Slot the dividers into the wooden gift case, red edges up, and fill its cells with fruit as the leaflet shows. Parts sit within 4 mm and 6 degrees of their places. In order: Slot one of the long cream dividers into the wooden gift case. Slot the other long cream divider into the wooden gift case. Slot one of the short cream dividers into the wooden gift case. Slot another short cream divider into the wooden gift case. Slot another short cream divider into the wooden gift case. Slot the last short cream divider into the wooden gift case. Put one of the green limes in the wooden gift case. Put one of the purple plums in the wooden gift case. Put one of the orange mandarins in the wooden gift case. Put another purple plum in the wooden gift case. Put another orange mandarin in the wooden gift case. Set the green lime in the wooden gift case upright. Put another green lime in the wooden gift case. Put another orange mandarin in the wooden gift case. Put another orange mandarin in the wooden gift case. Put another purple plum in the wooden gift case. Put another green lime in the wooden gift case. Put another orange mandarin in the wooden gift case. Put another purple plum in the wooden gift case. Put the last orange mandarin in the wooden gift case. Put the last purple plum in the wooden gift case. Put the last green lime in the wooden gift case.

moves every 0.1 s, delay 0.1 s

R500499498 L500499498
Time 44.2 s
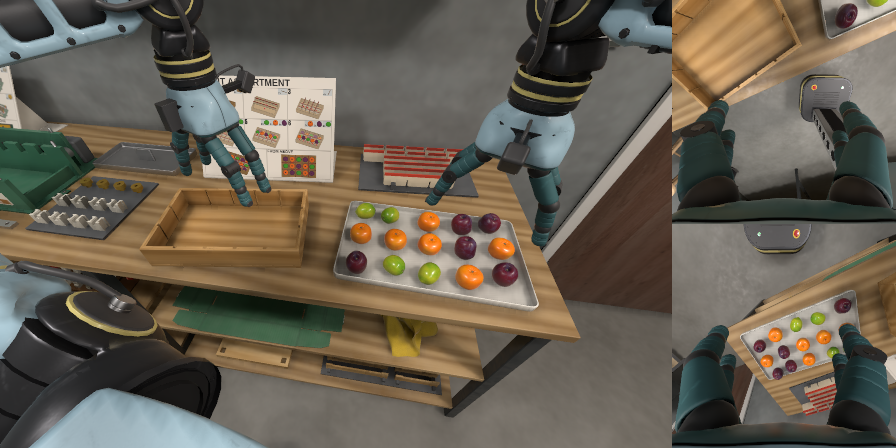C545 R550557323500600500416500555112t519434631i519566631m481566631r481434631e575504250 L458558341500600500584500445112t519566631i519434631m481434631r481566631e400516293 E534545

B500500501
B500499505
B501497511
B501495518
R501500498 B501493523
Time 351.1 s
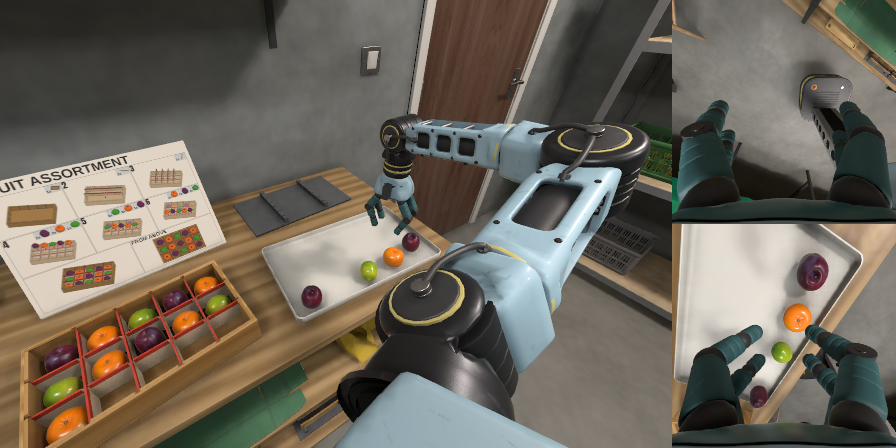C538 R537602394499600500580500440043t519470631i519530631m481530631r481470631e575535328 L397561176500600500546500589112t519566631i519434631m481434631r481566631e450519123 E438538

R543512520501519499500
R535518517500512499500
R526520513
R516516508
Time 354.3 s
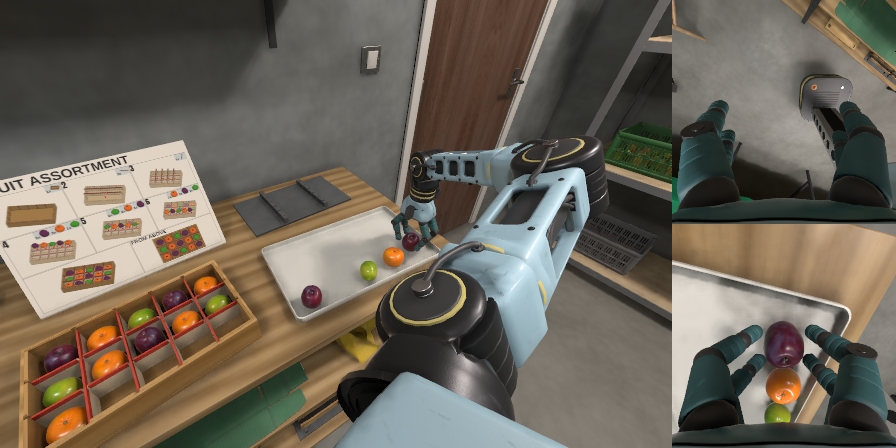C538 R552624402499600500570500428042t519471631i519529631m481529631r481471631e572541333 L397560176500600500546500589112t519566631i519434631m481434631r481566631e450519123 E438538

Rt500505500i500495500m500495500r500505500
Rt500505500i500495500m500495500r500505500
Rt500505500i500495500m500495500r500505500
Rt500505500i500495500m500500501r500501500
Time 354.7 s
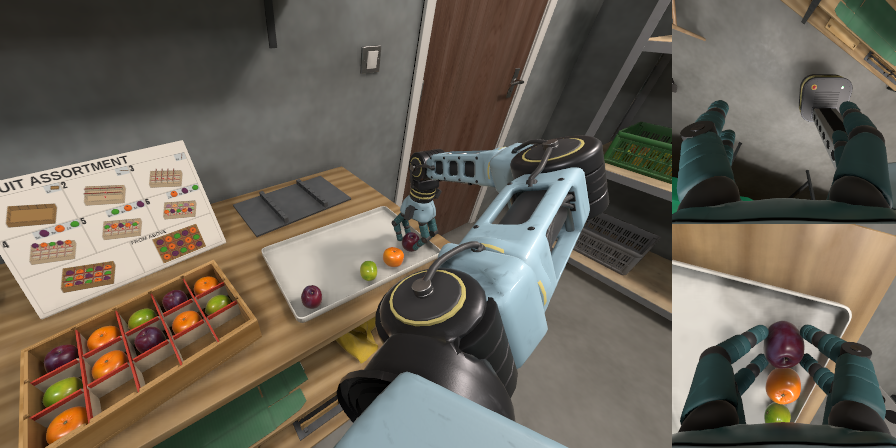C538 R552624402499600500570500428029t519478631i519523631m481524631r481475631e572541333 L397560176500600500546500589112t519566631i519434631m481434631r481566631e450519123 E438538

Rt500503500i500495500m500501500
Rt500501499i500499499m500498499r500502499
Rt500504499i500494498m500491498r500508498
Rt500507498i500491497m500487497r500512497
Rm500489497
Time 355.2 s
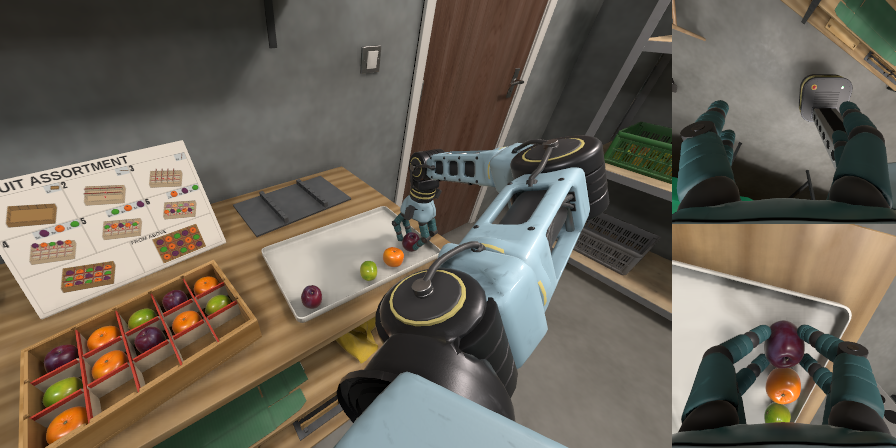C538 R552624402499600500570500428025t519480631i519521631m481523631r481477631e572541333 L397560176500600500546500589112t519566631i519434631m481434631r481566631e450519123 E438538

hold
Ri500491497m500490497
Rm500489497
Rr500511497
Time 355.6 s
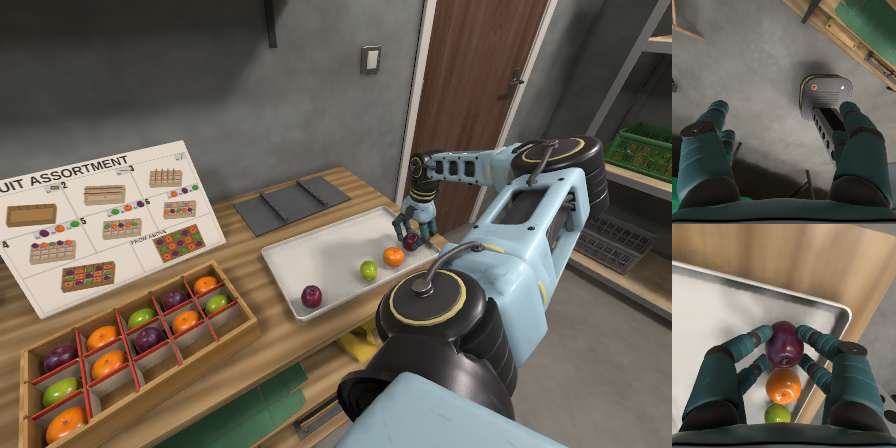C538 R552624402499600500570500428022t519481631i519520630m481522631r481478631e572541333 L397560176500600500546500589112t519566631i519434631m481434631r481566631e450519123 E438538

hold
Rt500506498
R500497499i500491498m500489497r500512497
R500487499e503499497
R500474499i500491497m500488496r500512496e505496494
R500459499i500490497e507493491
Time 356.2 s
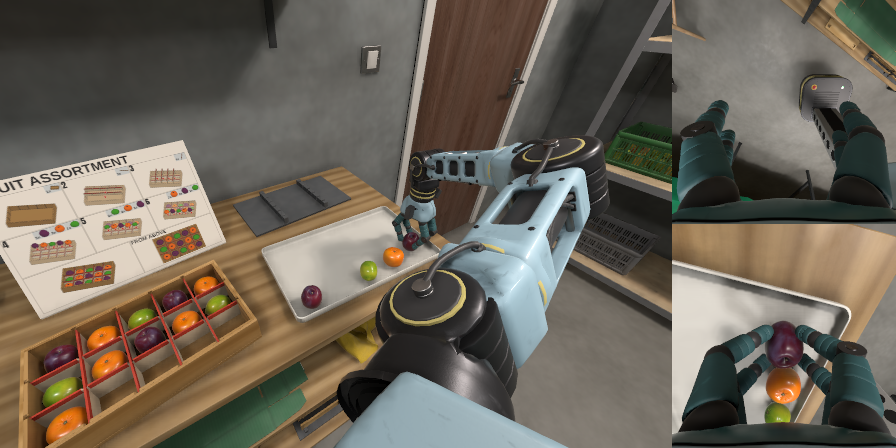C538 R552622402499600500570500428021t519482630i519519631m481522631r481478631e572540332 L397560176500600500546500589112t519566631i519434631m481434631r481566631e450519123 E438538

R497450497500499500500m500487496r500513496e507491490
R486450489500496500500t499506498i500489497m500487496r500514496
R473456480500491500500
R458470470500487500500
